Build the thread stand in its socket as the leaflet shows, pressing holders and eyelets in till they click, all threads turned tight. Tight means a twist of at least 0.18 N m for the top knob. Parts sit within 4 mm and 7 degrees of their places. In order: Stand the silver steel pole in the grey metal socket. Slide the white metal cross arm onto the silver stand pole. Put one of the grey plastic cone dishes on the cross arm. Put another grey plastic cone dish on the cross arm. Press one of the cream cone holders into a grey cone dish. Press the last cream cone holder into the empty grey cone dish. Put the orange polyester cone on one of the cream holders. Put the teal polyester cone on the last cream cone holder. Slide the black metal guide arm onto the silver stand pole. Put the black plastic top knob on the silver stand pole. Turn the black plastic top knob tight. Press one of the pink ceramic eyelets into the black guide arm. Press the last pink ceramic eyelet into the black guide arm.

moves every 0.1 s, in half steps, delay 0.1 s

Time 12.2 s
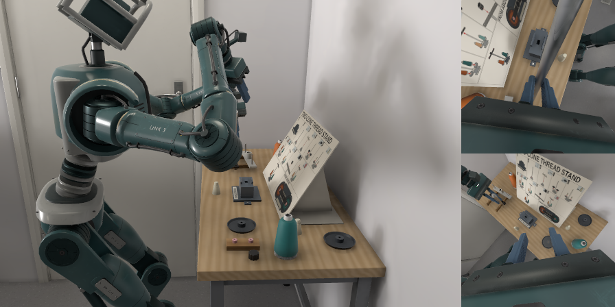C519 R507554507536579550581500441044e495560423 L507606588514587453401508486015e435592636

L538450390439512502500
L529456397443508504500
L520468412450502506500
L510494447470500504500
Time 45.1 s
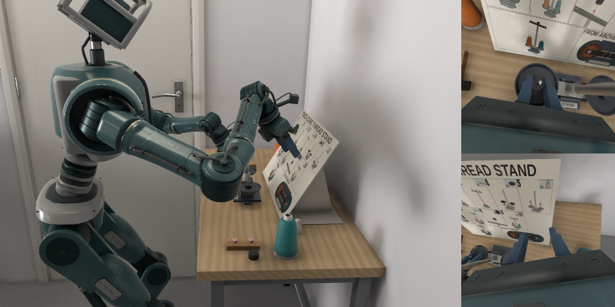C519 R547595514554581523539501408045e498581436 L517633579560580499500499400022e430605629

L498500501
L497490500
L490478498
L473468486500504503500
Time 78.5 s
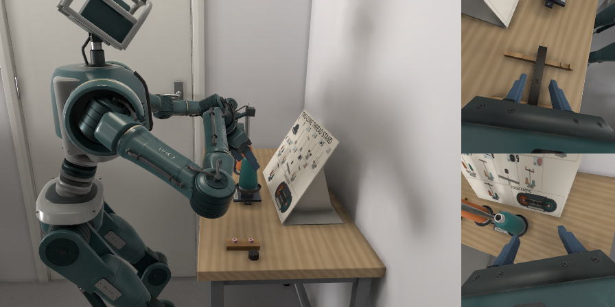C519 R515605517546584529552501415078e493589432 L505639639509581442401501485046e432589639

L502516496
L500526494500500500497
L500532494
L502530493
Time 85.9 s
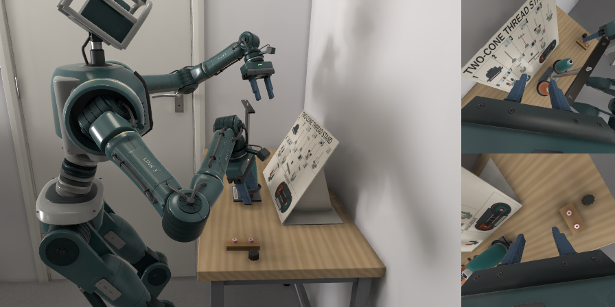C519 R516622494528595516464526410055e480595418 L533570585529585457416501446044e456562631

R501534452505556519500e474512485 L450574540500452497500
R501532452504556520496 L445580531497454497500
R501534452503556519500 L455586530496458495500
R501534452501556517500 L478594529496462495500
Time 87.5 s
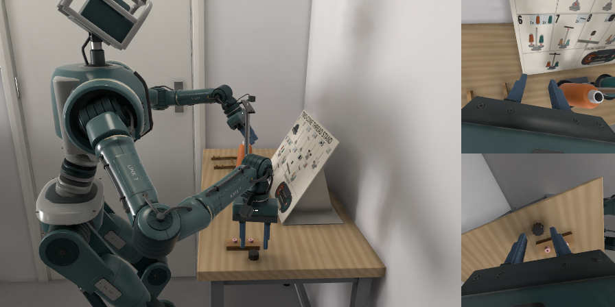C519 R518643464500600500400500509047e467599410 L525614603557580483472500404044e427582644

R500508503500498500500
R500516503500496500500
R498528501500496500500
R500534500500496500500
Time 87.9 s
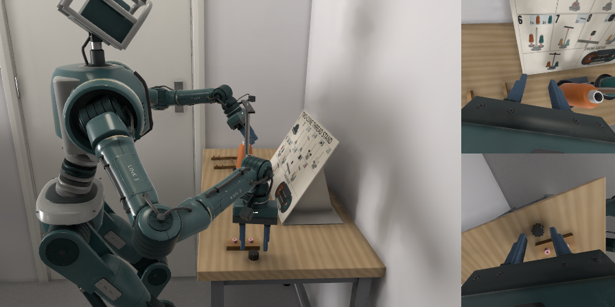C519 R518645465500600500400500507047e467599410 L525614603557580483472500404044e427582644

R500532500
R501522502
hold
R500504500
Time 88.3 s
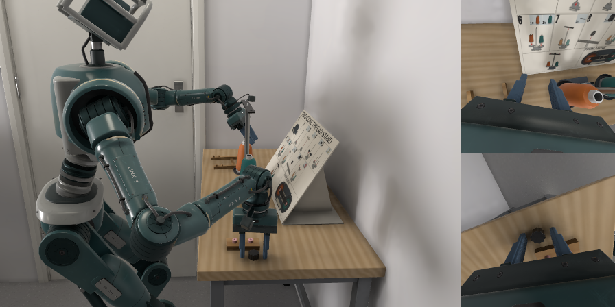C519 R518651465500600500400500506047e466601410 L525614603557580483472500404044e427582644

hold
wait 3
R500498500500500500460
R500500500500500500460
R500500500500500500460
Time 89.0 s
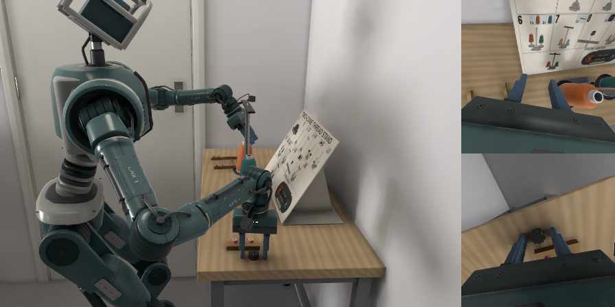C519 R517651465500600500400500506047e466601411 L525614603557580483472500404044e427582644

R500500500500500500463
hold
hold
R500492500
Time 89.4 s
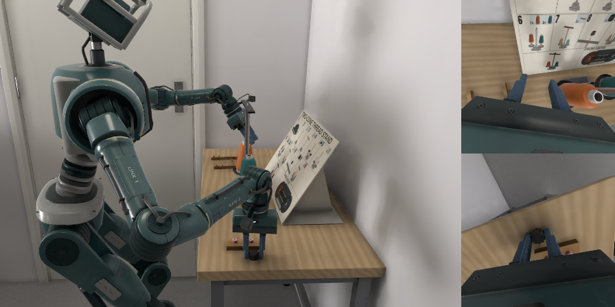C519 R517651465500600500400500506027e466601411 L525614603557580483472500404044e427582644

R500480500
R499464511502488499500
R497448531503470500500
R496440548504454499500
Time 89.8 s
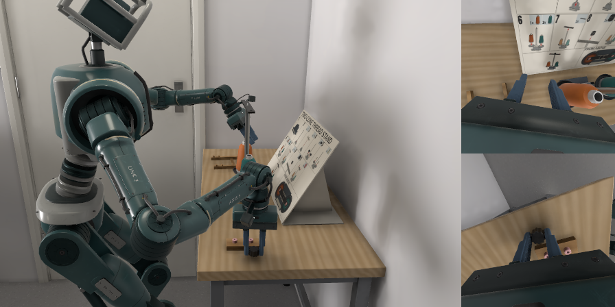C519 R517647466500600500400500503027e467600410 L525614602557580483472500404044e427582644

R492440559506442498500e540480516
R490442563505438496500e546468514
R491440565506436498500e549464519
R491438567506436498500e553458523
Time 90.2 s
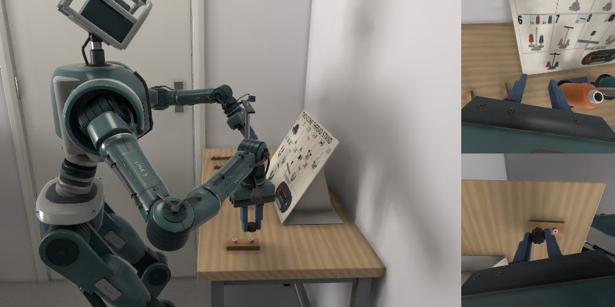C519 R516634477501600503406502465027e475596414 L525614603557580483472500404044e427582644

R490432569506438498500e557448525
R487426571506440498500e560440531
R485418573506442500500e562432539
R484414574504448502500e561422545
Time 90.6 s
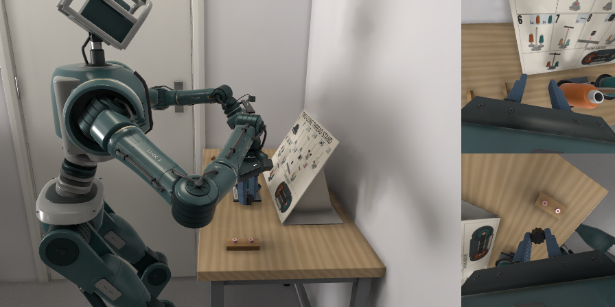C519 R513620491500600508432506427027e487586419 L525614603557581483472500404044e427582644

R483410569503456503500e556416552
R481408568503460503500e548410551
R482406565503464503500e539410553
R482406565501466502500e532412560 Le502500499
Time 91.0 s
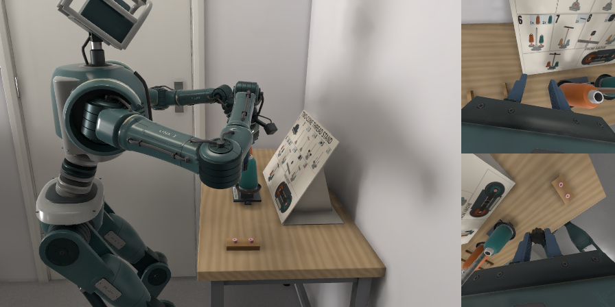C519 R509602506495600509460506408027e499568430 L525614603557581483472500404044e427582644

R483408567501464502500e523404562
R487414571500460497500e517408570
R492420577499452493500e510412580
R498428582499446490500e505426587
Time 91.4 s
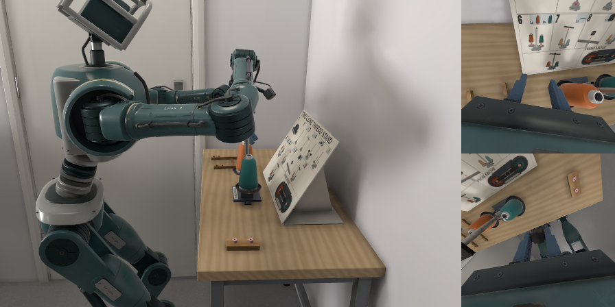C519 R506583520493599507486506401027e504549444 L525614602557581483472500404044e427582644

R505440584500442487500e497432586
R515452584498438488500e494448589
R524460582498436491500e491464589
R530470579498436494500e485466588
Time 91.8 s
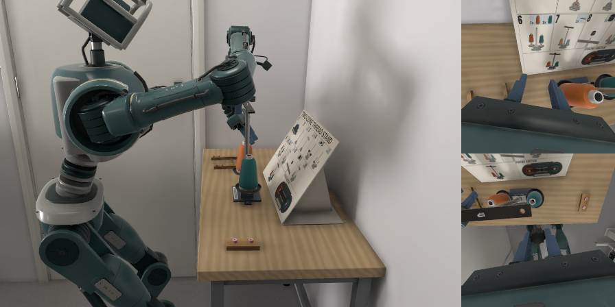C519 R507569537498600504528504404027e503534462 L525614602557580483472500404044e427582644

R531474578497436497500e479474590
R532478575497438497500e478486595
R534488571496442498500e473498596
R527502553499456498500e481506571
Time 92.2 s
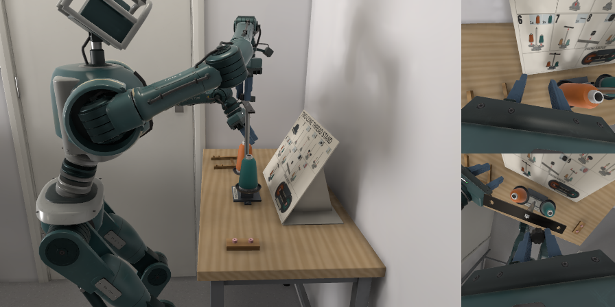C519 R513563554499600501568501427027e499529482 L525614603557581483472500404044e427582644

R513518528499476498500e493510532
R505524506
hold
hold
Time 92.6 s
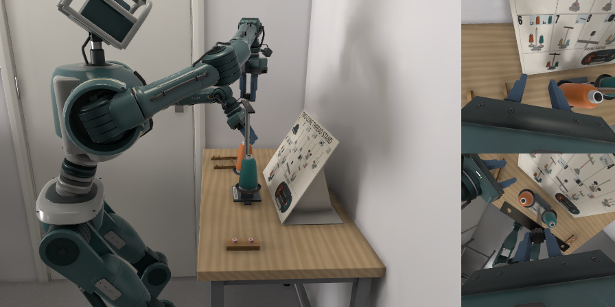C519 R516565561500600499582499442027e496530492 L525614602557580483472500404044e427582644

hold
R497502497
R498504494502500499500
R497510497
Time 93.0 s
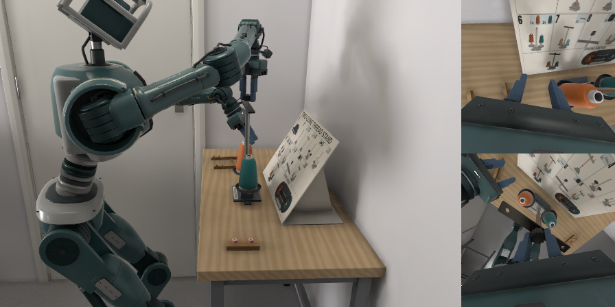C519 R516566561500600500582499442027e497531491 L525614603557580483472500404044e427582644

R499514498
R500516500
R502514499500502500500
R500510500500512500500
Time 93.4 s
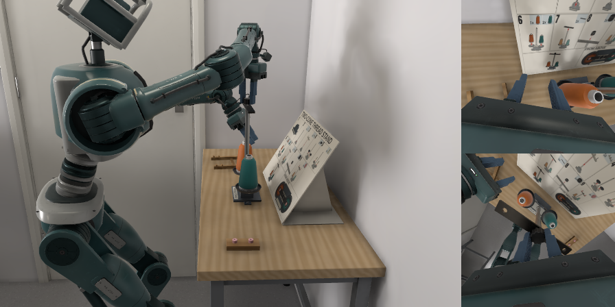C519 R516569560501600500582499442027e498532489 L525614603557580483472500404044e427582644

R500508500500528500500
R501508502500560500500
R501508502501590502500e497492497
R500508500501606502500e497488500
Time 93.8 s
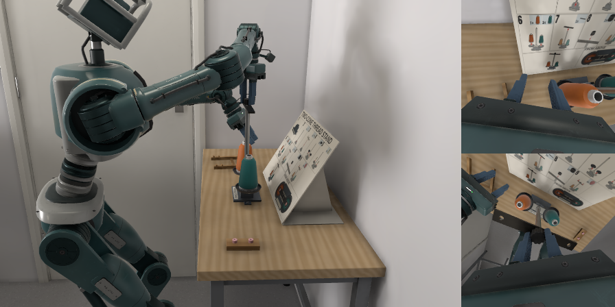C519 R516569560501600500560500420027e498532489 L525614602557580483472500404044e427582644

R500508500501610502500e499492498
R500508500501610502500e500494500
R501508502501608502500e497492500
R501508502500608503500e496492498
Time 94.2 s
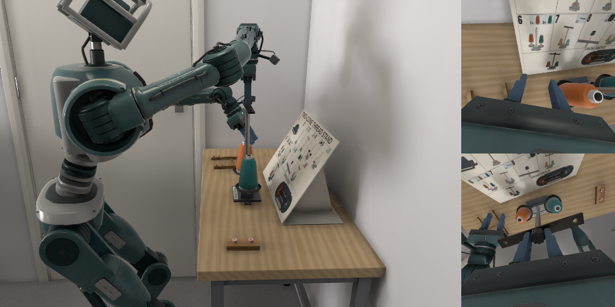C519 R516569560501600501487501401027e497530488 L525614602557580483472500404044e427582644

R500508500500610503500e497492500
R500508500501610502500e499492498
R500508500501610502500e497492500
R498506501500610503500e496490501
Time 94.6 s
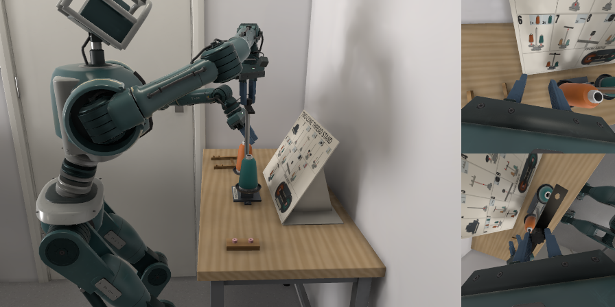C519 R516569560501600501421501439027e496527488 L525614602557580483472500404044e427582644

R498506501500610503500
R498506501501610502500
R498506501501610502500e494488500
R500506500501608502500
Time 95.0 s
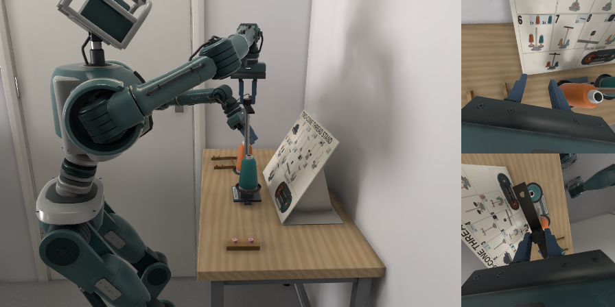C519 R516569560502600500401501513027e495525488 L525614602557580483472500404044e427582644

R498506501501608502500e493486501
R498506501501610502500
R498506501501610502500e491486502
R498506501501610502500
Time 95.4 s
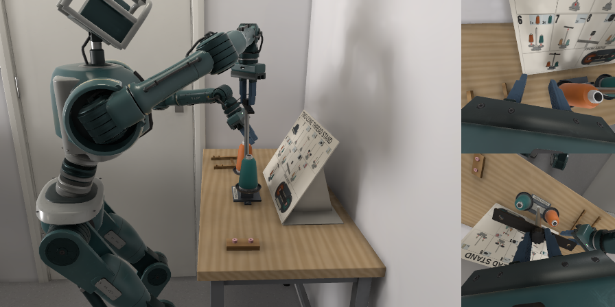C519 R516569560502600500439501579027e494522488 L525614602557580483472500404044e427582644

R498506501501610502500e490484503
R498506501501608502500
R498506501501608502500
R497506503501610502500e488484505
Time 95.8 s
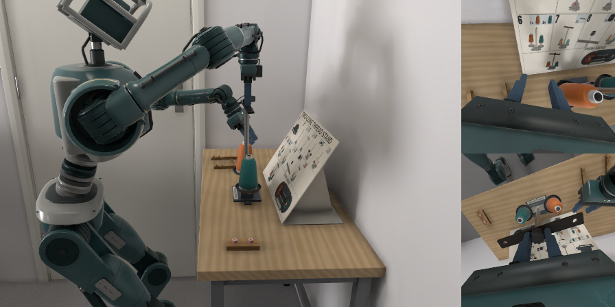C519 R516569560501600500513500599027e492519489 L525614602557580483472500404044e427582644

R497506503501610502500
R497506503501610502500e485482504
R497506503501608502500
R498506504501608502500e485484507
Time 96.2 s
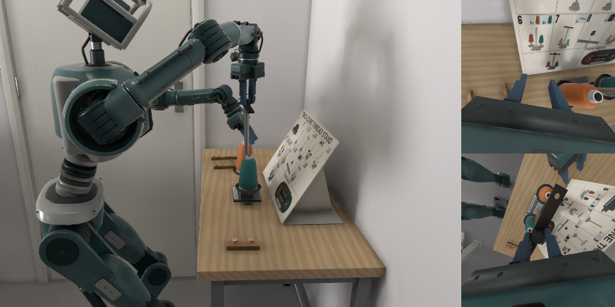C519 R516569560501600500579499561027e489516489 L525614602557580483472500404044e427582644

R498506504501602502500
R498506501501566502500
R498506501501526502500 L500502500
hold
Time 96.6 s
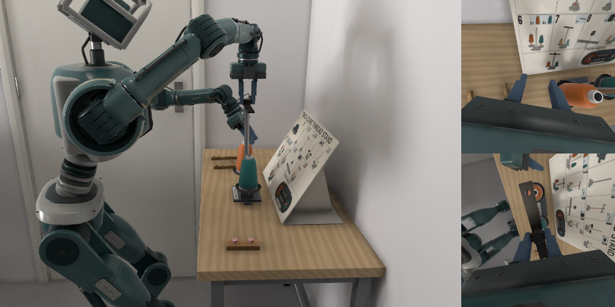C519 R516569560501600500600499508027e486513491 L525614603557580483472500404044e427582644

hold
R498500501500490500510
R498496501500472500509
R498494501500438500500e506506498
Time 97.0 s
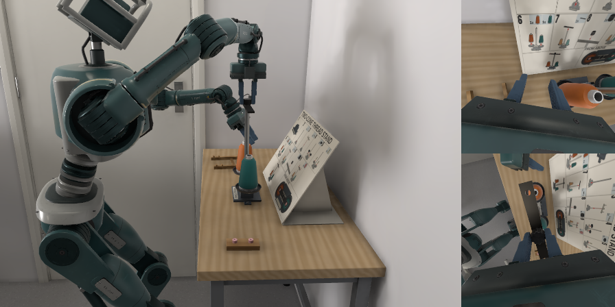C519 R516569560501600500599499512032e486513490 L525614602557580483472500404044e427582644

R500496500500406500500
R500498500500390500500e513514494
R502500499500388500500
R500500500499388498500
